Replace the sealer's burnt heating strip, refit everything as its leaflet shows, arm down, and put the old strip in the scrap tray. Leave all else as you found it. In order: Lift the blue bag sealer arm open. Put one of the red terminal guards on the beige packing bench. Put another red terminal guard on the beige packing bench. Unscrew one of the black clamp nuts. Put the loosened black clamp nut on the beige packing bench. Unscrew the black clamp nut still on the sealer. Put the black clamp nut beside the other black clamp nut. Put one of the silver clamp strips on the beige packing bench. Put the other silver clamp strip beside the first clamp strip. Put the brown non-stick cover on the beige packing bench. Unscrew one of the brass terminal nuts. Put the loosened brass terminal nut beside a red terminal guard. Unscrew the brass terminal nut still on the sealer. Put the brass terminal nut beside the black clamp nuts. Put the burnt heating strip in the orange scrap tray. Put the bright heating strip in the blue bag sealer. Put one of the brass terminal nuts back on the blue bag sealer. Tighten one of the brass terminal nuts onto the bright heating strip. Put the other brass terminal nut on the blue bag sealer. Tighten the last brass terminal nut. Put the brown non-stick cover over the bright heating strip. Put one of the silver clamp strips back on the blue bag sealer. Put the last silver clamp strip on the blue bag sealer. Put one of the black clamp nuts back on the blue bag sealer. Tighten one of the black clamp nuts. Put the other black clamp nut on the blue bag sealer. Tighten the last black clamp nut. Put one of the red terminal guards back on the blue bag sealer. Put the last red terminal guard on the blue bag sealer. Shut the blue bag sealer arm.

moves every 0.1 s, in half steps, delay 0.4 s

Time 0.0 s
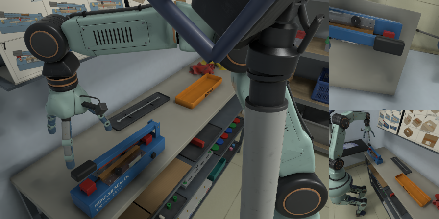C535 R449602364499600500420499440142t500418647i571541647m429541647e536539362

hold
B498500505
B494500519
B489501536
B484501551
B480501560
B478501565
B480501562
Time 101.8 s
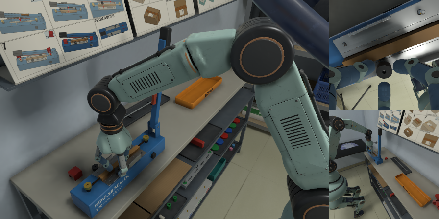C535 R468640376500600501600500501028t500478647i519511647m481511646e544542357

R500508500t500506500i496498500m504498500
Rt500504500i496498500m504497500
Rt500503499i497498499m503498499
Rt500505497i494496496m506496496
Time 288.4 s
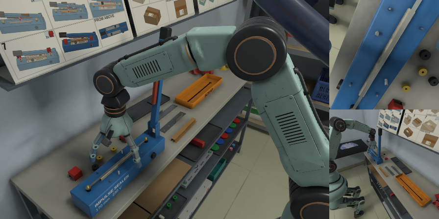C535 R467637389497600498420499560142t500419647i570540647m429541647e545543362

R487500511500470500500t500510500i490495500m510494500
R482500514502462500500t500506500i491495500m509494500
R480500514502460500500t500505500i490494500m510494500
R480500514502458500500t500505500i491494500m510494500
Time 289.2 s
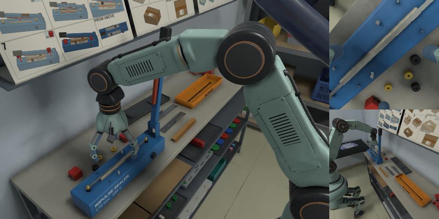C535 R463636392498600498405498530108t500435647i552530647m447530647e541546363

R480500514500458500500t500509500i490494500m510494500
R480500514500458500500t500509500i490494500m511494500
R480500514502458500500t500508500i489494500m511494500
R480500514502458502500t500511500i489494500m511494500
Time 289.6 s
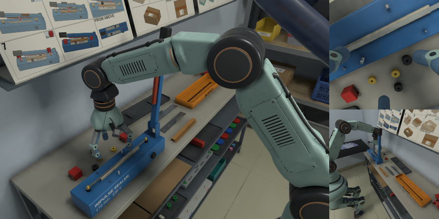C535 R459636395498600499400498498086t500444647i542524647m458524647e537549365

R480504514500458502500t500512500i489494500m511494500
R480504516500458500500t500513500i495497500m505497500
R480508516502458500500t500513499i495497499m504497499
R482510514502458500500t500508499m502499499
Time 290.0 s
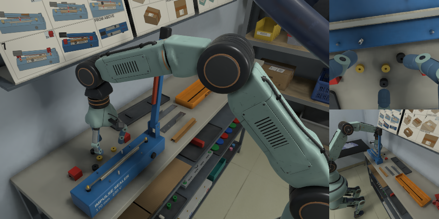C535 R454636399499600499406499466061t500454647i530517647m470517647e533553367

R482516514502458500500t500509496i486492494m514492494
R480520514502458500500t500505500i499500500m501500500
R483528512500462500500t500507498i492495497m508495497
R485534512500468502500t500497502i506503503m494503503
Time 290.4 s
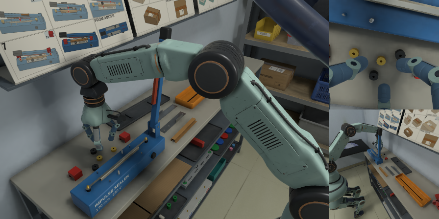C535 R450637402499600499422499438038t500470647i522513647m478513647e529557369

R489534509500476502500t500499501
R493532505502486500500t500499501
R496528504502492500500
R498526502500494500500t500501500i501501500m499501500
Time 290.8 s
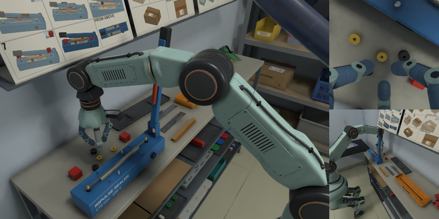C535 R446642405500600500444500417023t500477645i515509644m484509644e525563371

R500520500
R500514500
R500508500
hold
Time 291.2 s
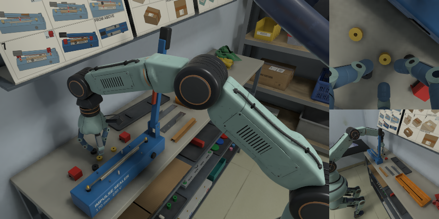C535 R445649406499600500453500412032t500476646i520511647m479511647e522566372

hold
R500516498
R500532496
R500536496
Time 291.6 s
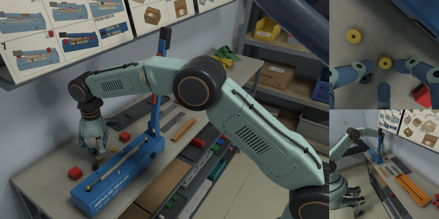C535 R445652406500600500454500411032t500476646i521512647m479512647e522567373

R500530498
R502516500
hold
R500500500
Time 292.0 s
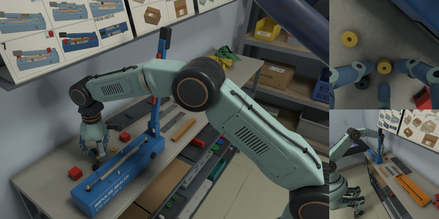C535 R445656406500600500454500411032t500476646i521512647m479512647e521568373

hold
Rt500505500i495497500m505497500
Ri497498500m503498500
Rt500503499i494497498m506497498
Rt500503500i496498500m504498500
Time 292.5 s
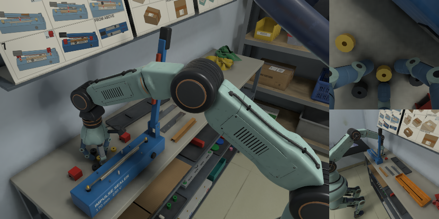C535 R445659405499600500453500411032t500476646i521512647m479512647e520569373

Rt500504500i496498500m504498500
Rt500503501
Rt500504500i496498500m504498500
Rt500501499i497498498m503498498
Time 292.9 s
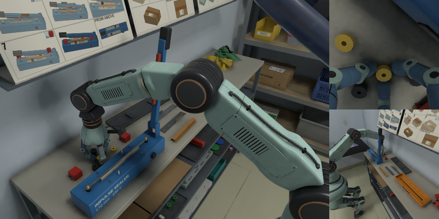C535 R445659405499600500453500411023t500480646i516510646m483510646e520569373

Rt500504497i493496496m507496496
Rt500507496i489494494m511494494
R500498500i490494495m510495495
R500490500
R500482500
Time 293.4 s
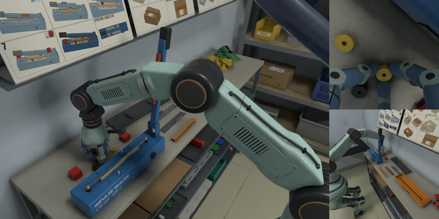C535 R445659406499600500453500411017t500483647i514508647m486508647e520569373

R500476500
R500474500
R500484500
hold
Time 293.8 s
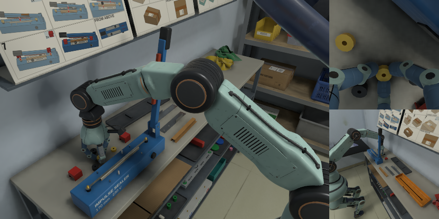C535 R445659405500600500453500411016t500483646i513507646m487507646e521569373

hold
R501476494500492500500
R502454484500480500500
R505442456500452500500
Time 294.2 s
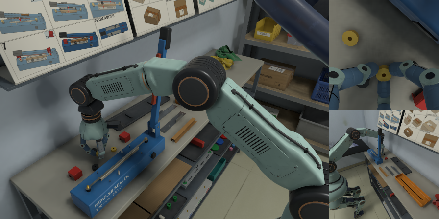C535 R445654405499600500453500411016t500483646i513507646m487507646e522567372

R505444430500424500500
R507452414500406500500
R508466410500398500500
R508474408500396500500
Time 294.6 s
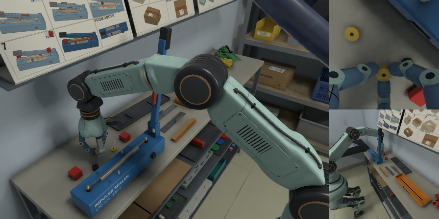C535 R445649404499600500460500408016t500483646i513507646m487507646e523565371

R508476408498396500500
R510480411498398498500
R509488412500402500500
R505504432500424500500
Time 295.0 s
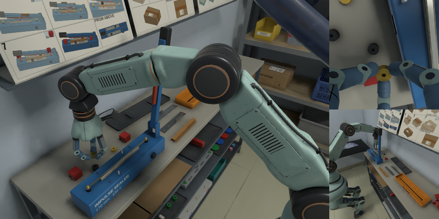C535 R447639387499600501525501403016t500483646i513507646m487507646e528556363

R505516456498450500500
R502514480498476500500
hold
R500500500
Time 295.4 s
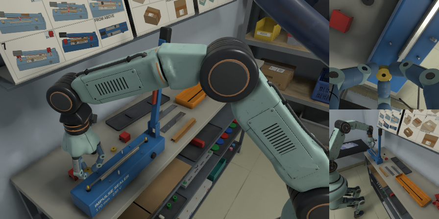C535 R448635367499600501585501447016t500483646i513507646m487507646e532550355

hold
R500502500
R502506500
R502510500
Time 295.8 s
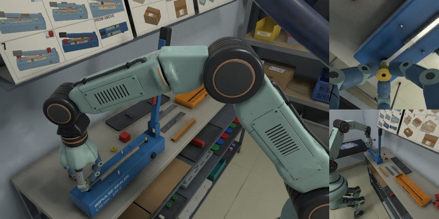C535 R449637361499600500595501469016t500483646i513507646m487507646e532550353

R502510500500506500500
R500510500500518500500
R500510500500542500500
R500508500500558500500
R500504500500542500500
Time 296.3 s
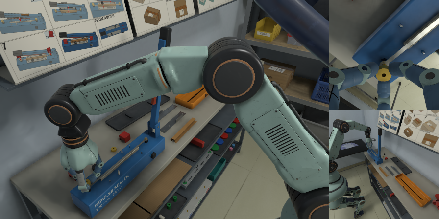C535 R449639361499600500595501468016t500483646i513507646m487507646e532550353

hold
hold
Rt500506498i491496496m506495497
R500500500500508500500
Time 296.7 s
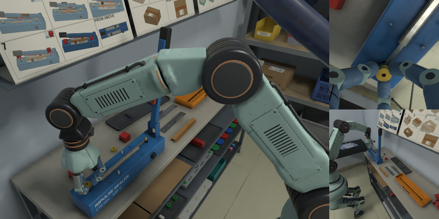C535 R449641361499600500582501443016t500483646i513507646m487507646e531550353

R500500500500548500500t500510496i486494493m511492494
R498498502500592500500t500510495i485493492m512492493
R498498502500612500500t500511495i484492491m514491492
R500498500500614500500t500512494i483490489m516490490
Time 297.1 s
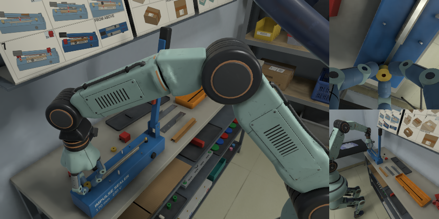C535 R449641361499600500578501438016t500483646i514507646m487508646e531550353

R500498500500616500500t500514493i481489488m518489489
R500498500500616500500t500515492i480489487m519489488
R500498500500616500500
R500498500500616500500m518489488
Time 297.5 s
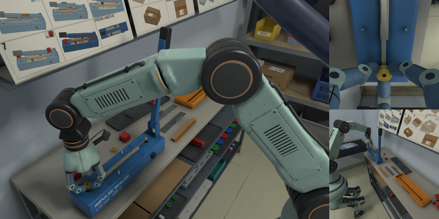C535 R449641361499600500532500405015t500484646i513508646m487508646e531551353

R500498500500618500500
R500498500500616500500
R500498500500616500500
R500498500500616500500
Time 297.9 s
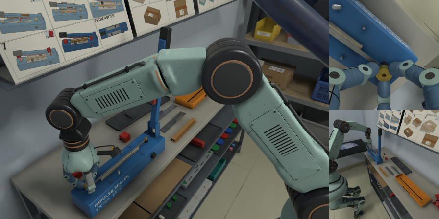C535 R449641361499600500448500414014t500484645i513507646m487507646e531550353

R500498500500616500500
R500498500500616500500
R500498500500616500500
R500498500500616500500
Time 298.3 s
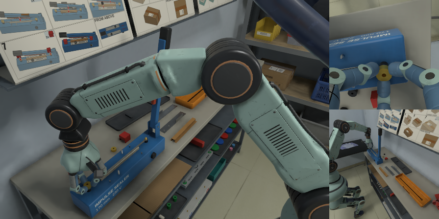C535 R449641361499600501401499486014t500484645i513507646m487507646e531551353

R500498500500616500500
R500498500500614502500
R500498500502616502500
R500498500502618500500
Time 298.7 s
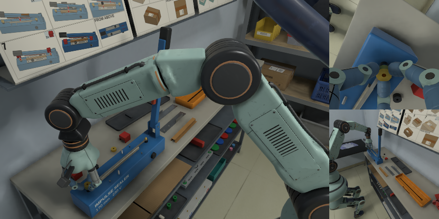C535 R449641361500600500425499567014t500484645i513507646m487507646e531551353

R500498500500616500500
R500498500500616500500
R500498500500616500500
R498498500500608500500
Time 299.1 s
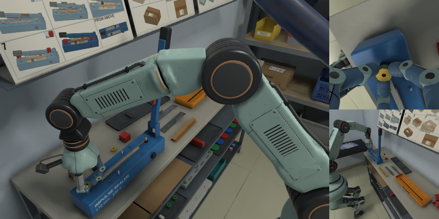C535 R449641361499600501503499600014t500484645i513507646m487507646e531551353

R500498500500568500500
Rm519490488
hold
R500498500500500500500
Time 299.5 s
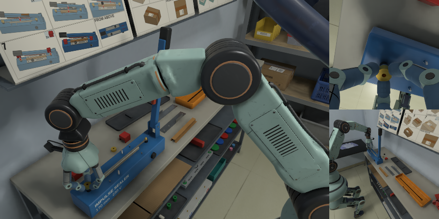C535 R449641361500600500579500561014t500484645i513507646m487507646e531551353

hold
Rt500511495i485491491m515493492
Rt500504498i494497497m505497497
Rt500499500i501501500m499500500
Rt500497500i503502500m497501500
Ri502501500
hold
R500500500500492500500t500501500
R500496500500452500500t500499500i502501500m499502500
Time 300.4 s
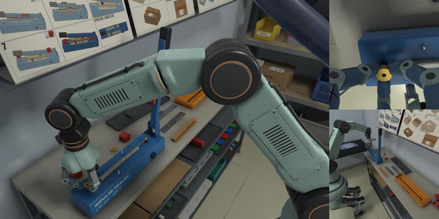C535 R449641361500600500594500535016t500483646i514508646m486508646e531551353

R500494500500410500500t500499501m498502501
R500496500500388500500t500498501
R500498500500386500500
R500500500500386500500t500499500i501500500
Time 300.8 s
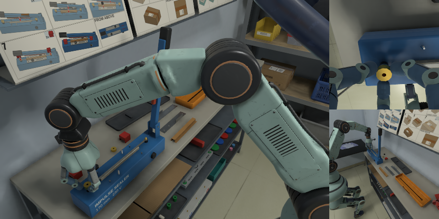C535 R449641361500600500593500537020t500481646i515509646m484508646e531551353

R500500500500384500500
R500500500500386500500
R500500500500386500500
R500500500500384500500
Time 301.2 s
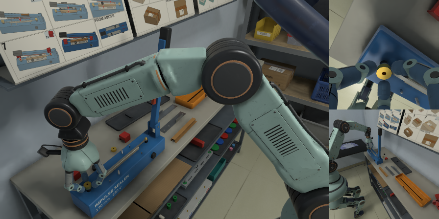C535 R449640361500600501542500591024t500480646i517510646m482510647e531550353

R500500500500386500500
R500500500500386498500
R500500500500386498500
R500500500498386500500
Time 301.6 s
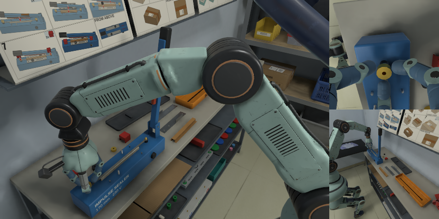C535 R449640361499600501457499590025t500479646i518510646m482510647e531550353

R500500500498384500500
R500500500500384500500
R500500500500386500500
R500500500500386500500
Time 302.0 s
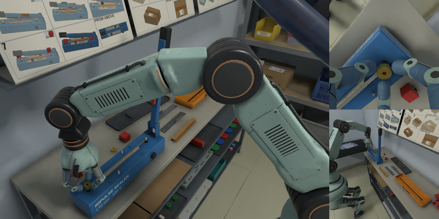C535 R449640361499600501404499526025t500479646i518510646m482510647e531550353

R500500500500386500500
R500500500500384500500
R500500500500386500500
R500500500500386500500
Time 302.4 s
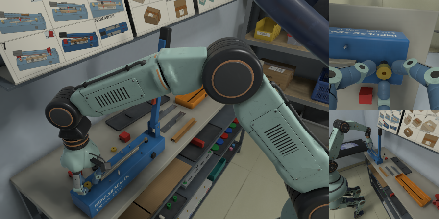C535 R449640361499600500418499443025t500479646i518510646m482510647e532550353

R500500500500386500500
R500500500500384500500
R500502500500384500500
R500504500500386500500
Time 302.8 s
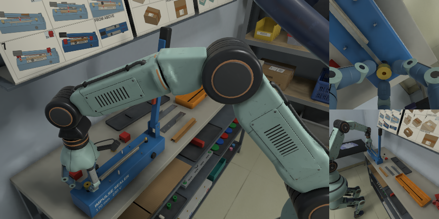C535 R449640361499600500490500401025t500479646i518510646m482510647e531550353

R500506500500394500500
R500504500500434500500
R500502500500476500500
hold
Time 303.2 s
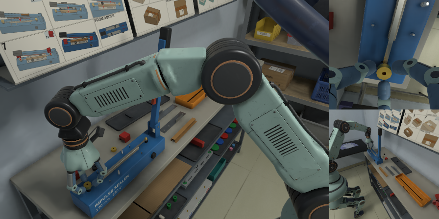C535 R449640361500600500569500428025t500479646i518510646m482510647e531551353

hold
Rt500504501i497498501m505497500
hold
Rt500505500i496498500
